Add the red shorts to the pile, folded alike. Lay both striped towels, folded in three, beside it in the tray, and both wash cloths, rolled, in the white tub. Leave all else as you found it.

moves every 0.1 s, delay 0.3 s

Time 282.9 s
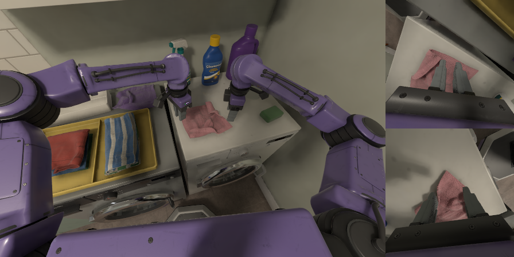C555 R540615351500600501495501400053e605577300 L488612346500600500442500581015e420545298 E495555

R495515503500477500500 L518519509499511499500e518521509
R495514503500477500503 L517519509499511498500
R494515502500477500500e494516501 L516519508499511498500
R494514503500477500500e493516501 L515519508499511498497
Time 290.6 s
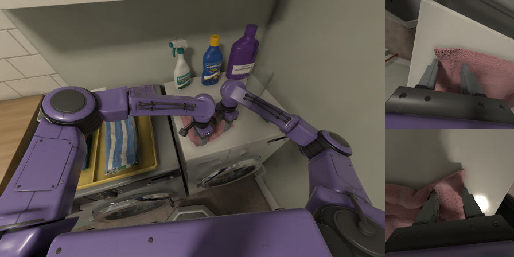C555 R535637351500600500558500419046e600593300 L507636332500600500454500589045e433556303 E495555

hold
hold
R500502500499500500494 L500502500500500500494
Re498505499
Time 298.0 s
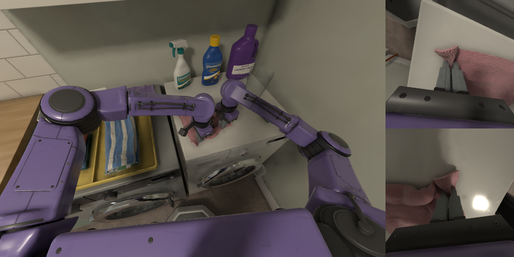C555 R535636351500600500557500418007e600593299 L507635332500600500454500589006e432555303 E495555

R502467494499506500500 L495467498500503500500e492485495
R503465493499507500500 L495465498500504500500e492483494
R504460491500509500500 L494461496499505500500e492481493
R505456488500510500500 L494457494499506500500e491480492
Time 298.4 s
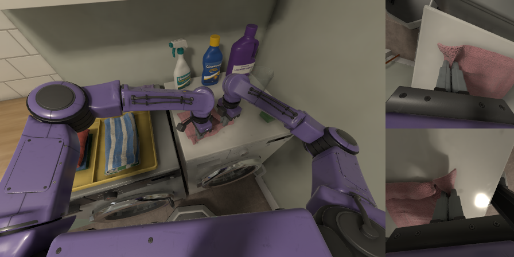C555 R536627350500600500552500415006e602587300 L506626332500600501457500590006e430550301 E495555

R505453485500511500500 L493453493500507501500e491479491
R506451483500511499500 L492452492500507501500e491478490
R506453481500511499500 L492453491500507501500e492478489
R508455479500511499500 L493456490499507501500e493480489
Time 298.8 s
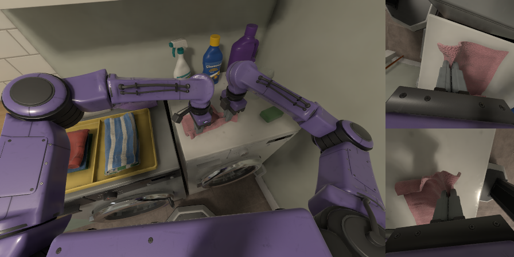C555 R537613346499600500544501410006e604578300 L504613331501600500462500593006e427544299 E495555

R509461477499509499500 L495461487e495482490
R510465476 L498466484499503501500
R510470473 L502471478
R511472470 L505473473
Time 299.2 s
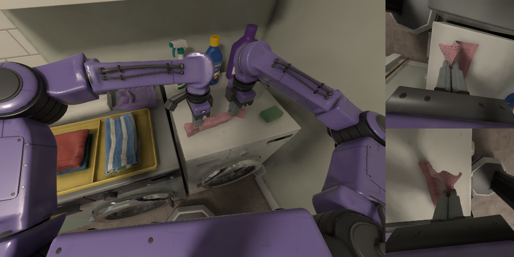C555 R538598340499600500532501405006e608567298 L502598328501600501470500595006e424537295 E495555

R512476466 L508476466
R512478464e515487481 L510479461e504481488
R511483467 L511484463e505484490
R509488473 L509489469e505488492
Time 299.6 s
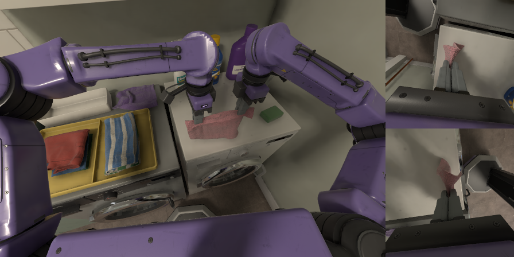C555 R541588331499600500529500404006e612560293 L503588321501600500471500596006e424531291 E495555

R506493484 L506494480
hold
hold
hold
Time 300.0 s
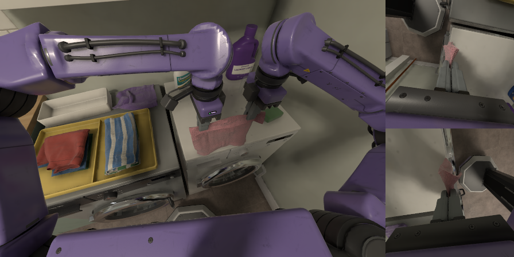C555 R544582321500600500529500404006e616558288 L507582310501600500471500596006e425526289 E495555

hold
R501501500
hold
hold
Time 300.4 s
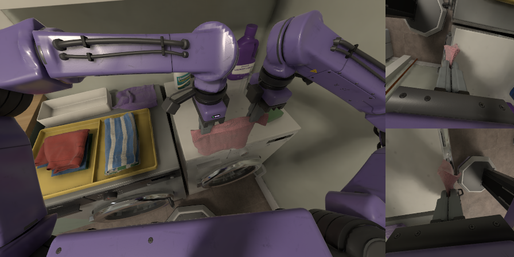C555 R545582319500600499529499404006e616558287 L508582308501600500471500596006e426526288 E495555

hold
hold
hold
R501500501
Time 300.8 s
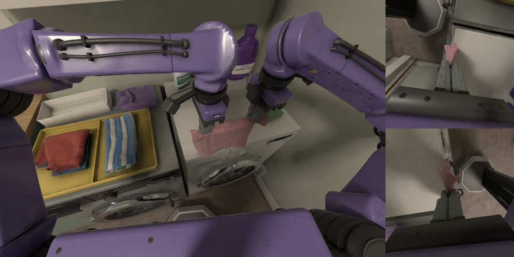C555 R545582319500600499529500404006e616558287 L508582308501600500471500596006e426526288 E495555

hold
hold
hold
hold
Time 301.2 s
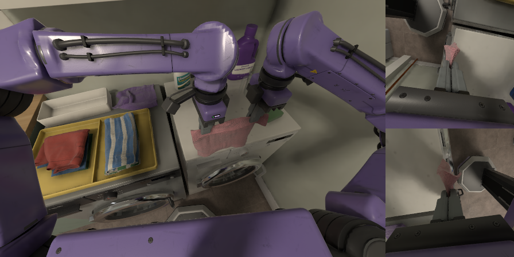C555 R545582319500600499529499404006e616558287 L508582308501600500471500596006e426526288 E495555

hold
hold
hold
hold
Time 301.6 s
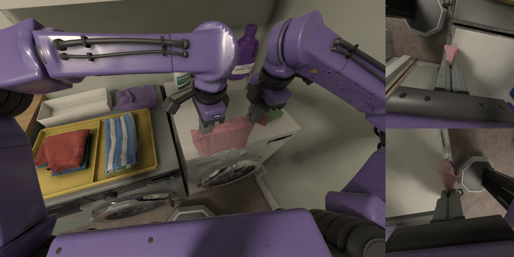C555 R545582319500600499529499404006e616558287 L508582308501600500471500596006e426526288 E495555

hold
hold
hold
hold
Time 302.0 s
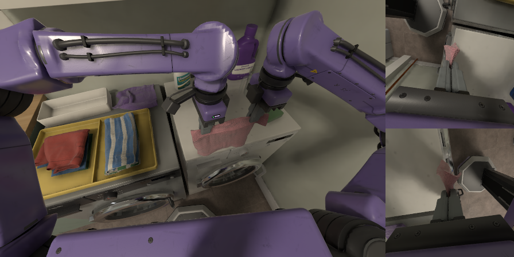C555 R545582319500600499529499404006e616558287 L508582308501600500471500596006e426526288 E495555

hold
hold
hold
hold
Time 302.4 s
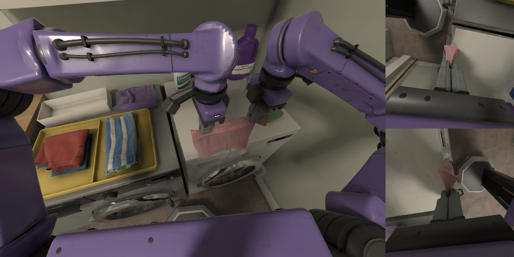C555 R545582319500600499529499404006e616558287 L508582308501600500471500596006e426526288 E495555

hold
hold
hold
hold
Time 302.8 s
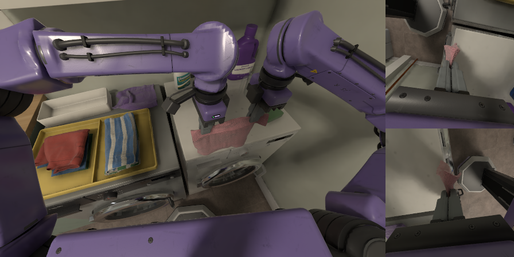C555 R545582319500600499529499404006e616558287 L508582308501600500471500596006e426526288 E495555

hold
hold
hold
hold
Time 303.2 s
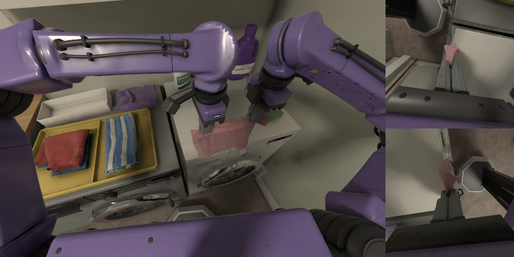C555 R545582319500600499529499404006e616558287 L508582308501600500471500596006e426526288 E495555

hold
hold
hold
hold
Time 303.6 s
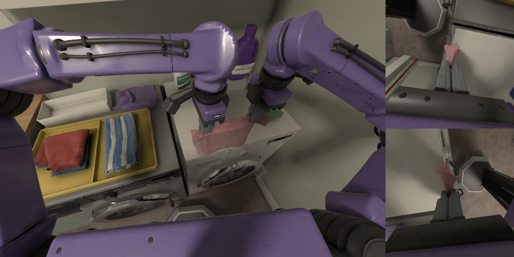C555 R545582319500600499529499404006e616558287 L508582308501600500471500596006e426526288 E495555

hold
hold
hold
hold
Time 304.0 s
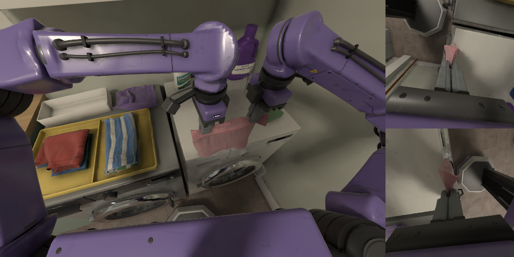C555 R545582319500600499529499404006e616558287 L508582308501600500471500596006e426526288 E495555

hold
hold
hold
hold
